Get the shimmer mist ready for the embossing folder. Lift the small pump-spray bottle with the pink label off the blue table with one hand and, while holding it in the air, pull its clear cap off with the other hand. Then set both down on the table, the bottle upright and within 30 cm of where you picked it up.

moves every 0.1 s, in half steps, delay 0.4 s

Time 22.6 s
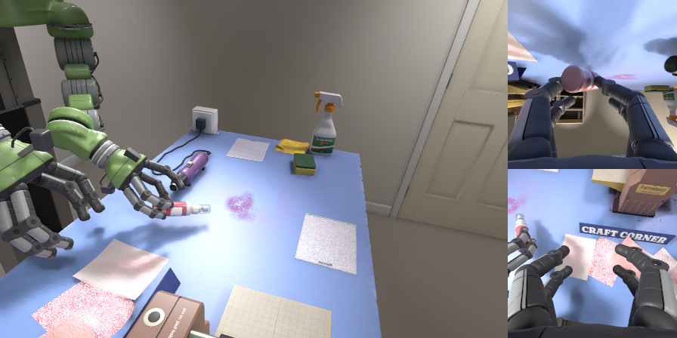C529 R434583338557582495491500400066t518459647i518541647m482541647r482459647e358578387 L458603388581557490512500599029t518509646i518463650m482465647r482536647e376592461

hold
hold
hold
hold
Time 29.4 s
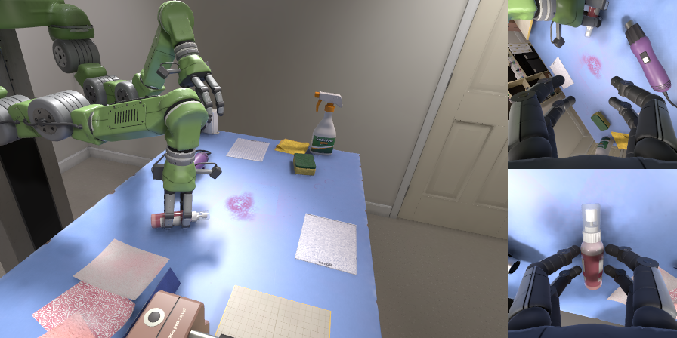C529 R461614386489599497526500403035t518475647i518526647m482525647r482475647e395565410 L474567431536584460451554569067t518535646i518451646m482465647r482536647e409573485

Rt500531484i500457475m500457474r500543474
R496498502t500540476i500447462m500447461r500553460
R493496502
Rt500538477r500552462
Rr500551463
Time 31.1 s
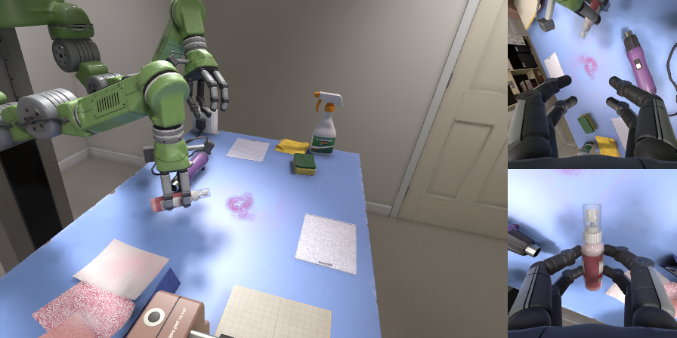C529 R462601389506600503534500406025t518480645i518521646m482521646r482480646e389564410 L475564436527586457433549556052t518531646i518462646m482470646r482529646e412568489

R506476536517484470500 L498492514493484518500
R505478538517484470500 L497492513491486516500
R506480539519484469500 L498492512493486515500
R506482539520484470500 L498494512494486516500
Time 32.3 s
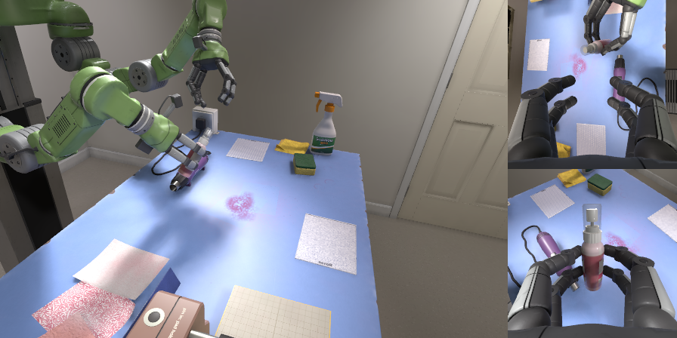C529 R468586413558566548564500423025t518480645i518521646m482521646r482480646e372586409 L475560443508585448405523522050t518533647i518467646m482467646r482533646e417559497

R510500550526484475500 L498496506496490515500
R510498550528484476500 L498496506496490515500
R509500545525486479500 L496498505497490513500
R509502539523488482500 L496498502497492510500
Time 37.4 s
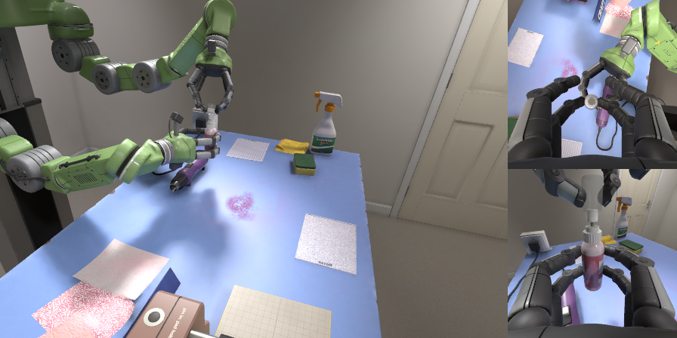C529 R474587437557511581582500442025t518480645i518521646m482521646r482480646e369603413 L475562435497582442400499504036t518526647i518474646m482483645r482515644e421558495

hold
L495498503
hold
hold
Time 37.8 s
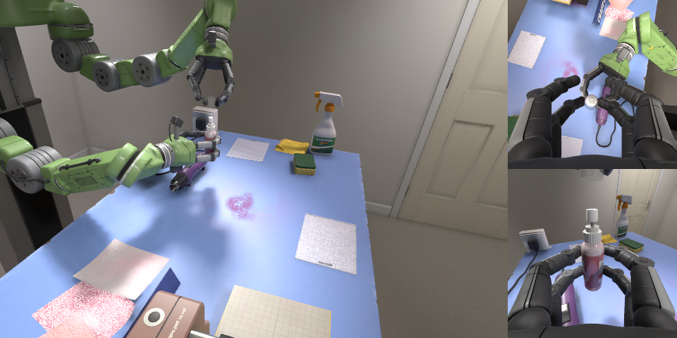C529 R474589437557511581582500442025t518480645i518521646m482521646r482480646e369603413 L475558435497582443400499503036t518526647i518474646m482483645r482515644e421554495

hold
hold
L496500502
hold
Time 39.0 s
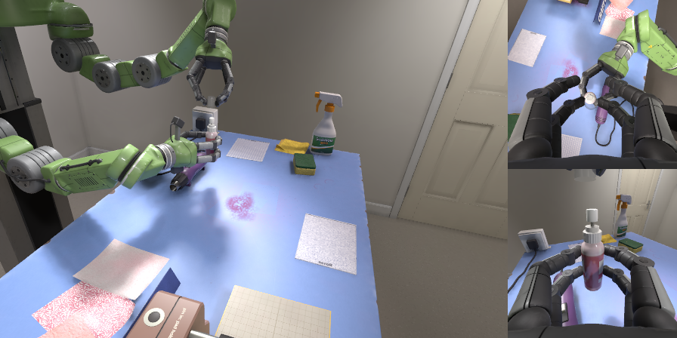C529 R475589437557511581582500442025t518480645i518521646m482521646r482480646e369603413 L475558436497582443400499503036t518526647i518474646m482483645r482515644e421555496

R529506485 L489570590502492501500
R527508486 L490572589502492501500
R527512486 L490572589503490500500
R527514486 L490574589503490500500
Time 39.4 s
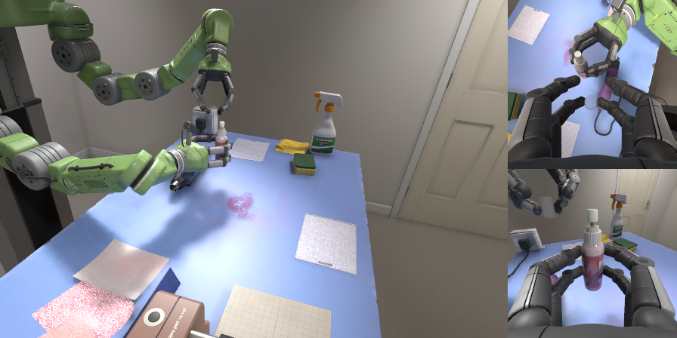C529 R483590433557510582582500443025t518480645i518521646m482521646r482480646e375599410 L475571454503582442400499494036t518526647i518474646m482483645r482515644e417568505

R524520487498502499500 L490576586502488501500
R522526490 L490578580500486500500
R518534491 L491576566500486500500
R514538493 L491572550500486500500
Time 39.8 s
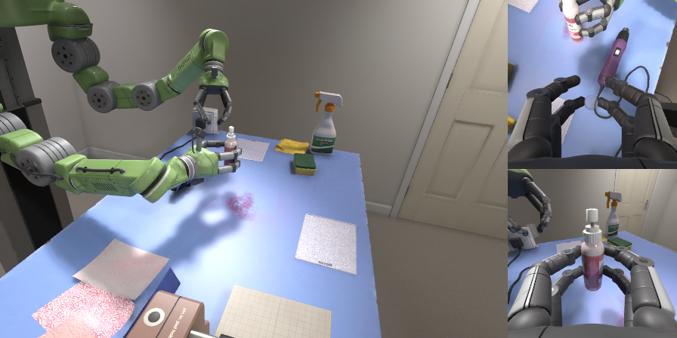C529 R489593430557510582582500443025t518480645i518521646m482521646r482480646e381594408 L473586473507582443401500487036t518526647i518474646m482483645r482515644e410581516

R507538495 L494562529502486501500e473548511
R501534498 L496552515503488500500
R497522500 L496534505503492500500
R497510500 L497520500500494500500
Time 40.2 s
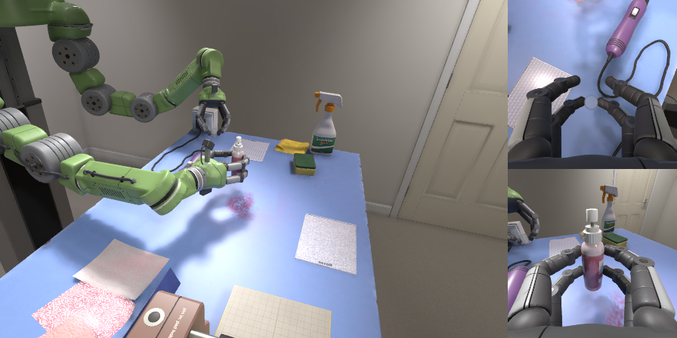C529 R494599428557510581582499442025t518480645i518521646m482521646r482480646e386590406 L472602488513582444403500477036t518526647i518474646m482483645r482515644e403595525

R497504500
L499502502
hold
hold
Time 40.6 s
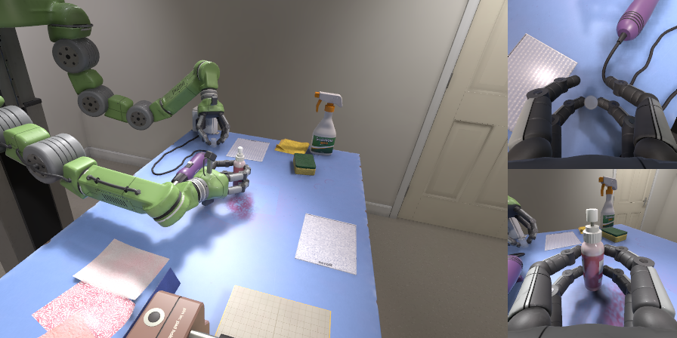C529 R495605427558510581582499442025t518480645i518521646m482521646r482480646e387590405 L472612491517582446405500470036t518526647i518474646m482483645r482515644e397604526

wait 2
L498498499
L500498497
hold
L497498500
hold
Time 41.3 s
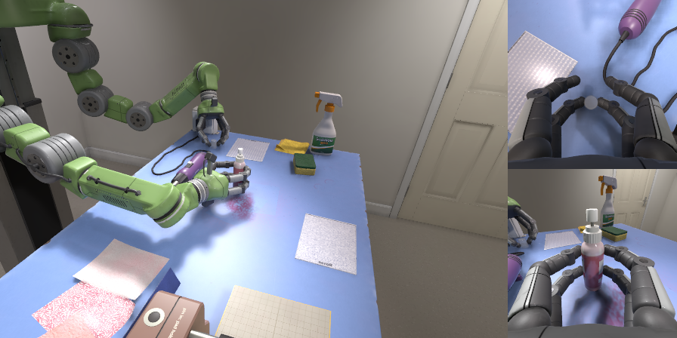C529 R495606427558511581582499442025t518480645i518521646m482521646r482480646e387590405 L472613491518582446405500469036t518526647i518474646m482483645r482515644e397605526

hold
R494498500t500520491i500468485m500469486r500530487 Lm500511496r500489495
Rt500501500i500499500m500499500r500501500 Lm500501500r500499500
R494498498t500499500i500501500m500501500r500499500 Lt500501500i500499500m500499500r500501500
Rt500499500i500501500m500501500r500499500 Lt500502500i500498500m500499500r500501500
R494498495t500499500i500501500m500501500r500499500 L497494500t500503500i500497500m500498500r500501500
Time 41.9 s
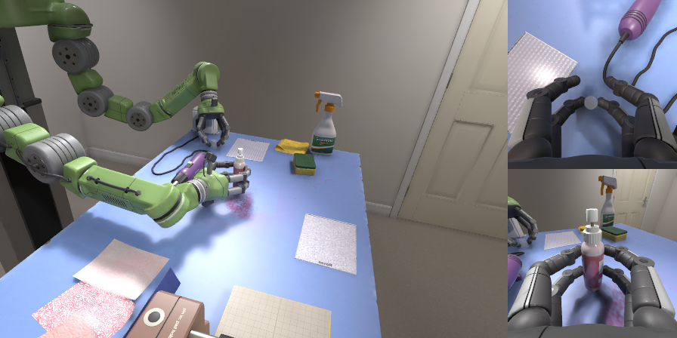C529 R495606427558511581582499442025t518480645i518521646m482521646r482480646e387590405 L472612491518582446405500469036t518526647i518474646m482483645r482515644e397605526

R489498491t500498500i500501500m500501500r500499500 L496488502t500504500i500496500m500498500r500502500
R483494480t500491500i500508500m500509500r500491500 L496476505t500508500i500491500m500487500r500514501
R475488468t500484500i500514500m500514500r500485500 L495462512t500512500i500487500m500482500r500520501
R465474455t500482501i500517500m500517500r500482500 L492442522m500483500r500519501
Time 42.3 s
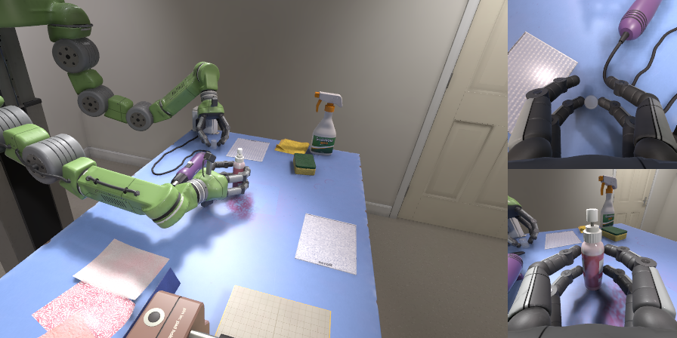C529 R495606427558511581582499442031t518477646i518524647m482524647r482477646e387590405 L472612491518582446405500469038t518528647i518473646m482481646r482517645e397605526

R459466447t500486501i500515500m500514500r500485500 L487430531t500505500i500494500r500512501
R460458451i500509500m500509500 L485432537r500506500
R467458459t500497500 L485440537r500503500
R475460468 L487452534
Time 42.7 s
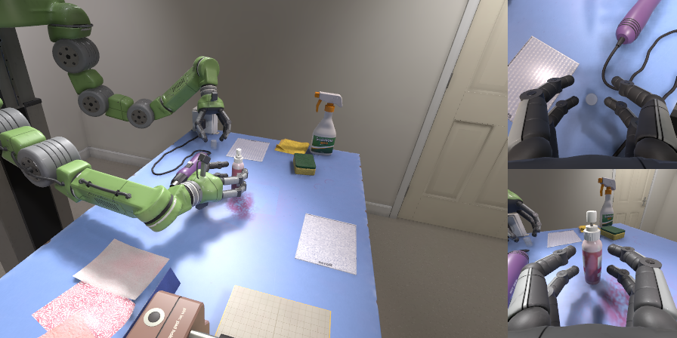C529 R491605422558511581581499442052t518465646i518534647m482534647r482467647e385591403 L471607492518582446405500469059t518538647i518463647m482467646r482531646e398602527

R481470479500498500500 L490464528
R489482488 L493480518
hold
hold
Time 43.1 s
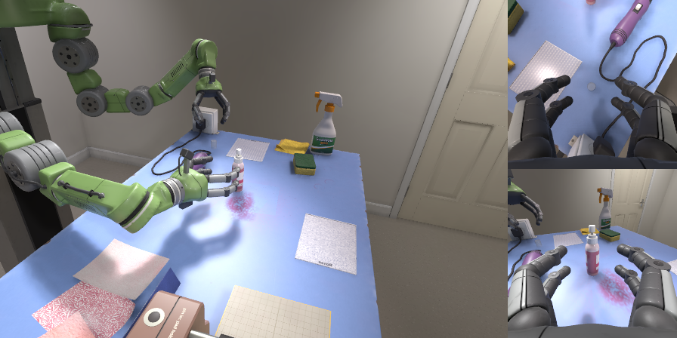C529 R485597413558511581581499442073t518455647i518545647m482544647r482456647e380592399 L469595499518582445405500469065t518541647i518460647m482461646r482540646e397591530

hold
hold
hold
hold
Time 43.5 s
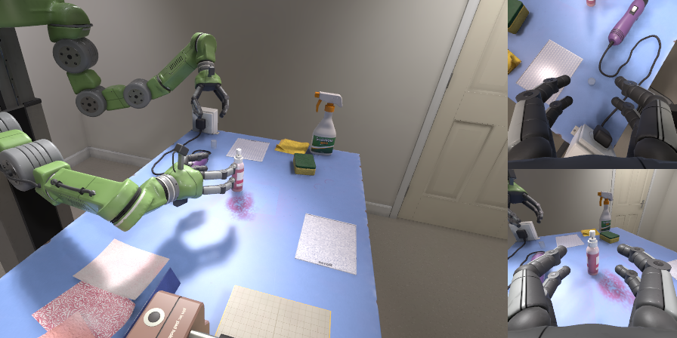C529 R482593409557511581582499442074t518455647i518545647m482545647r482455647e380591397 L468590503518582445405500469065t518541647i518460647m482460646r482540646e395585532

hold
hold
hold
hold
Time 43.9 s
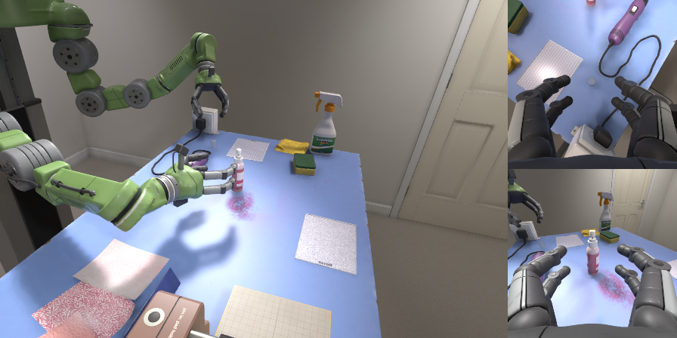C529 R482593409557511581582499443074t518455647i518545647m482545647r482455647e380591397 L468590503518582446405500469065t518541647i518460647m482460646r482540646e395585532

hold
hold
hold
hold
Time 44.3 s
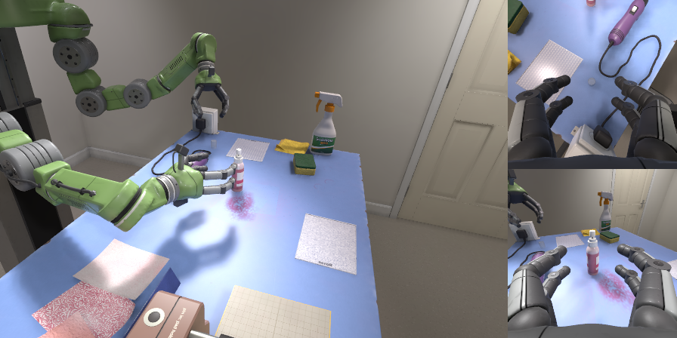C529 R482594409557511581582499443074t518455647i518545647m482545647r482455647e380591397 L468590503518582446405500469065t518541647i518460647m482460646r482540646e395585532

done
